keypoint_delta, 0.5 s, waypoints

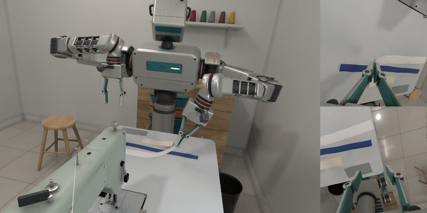R -204 296 917, 0 100 0, -97 0 24, 71. L 105 382 700, -35 93 7, -91 -36 19, 1. Camera 1226, 2 32 95, 100 -7 0

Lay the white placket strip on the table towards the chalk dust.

R501500500498500499498499500 L540546492507504498499501499
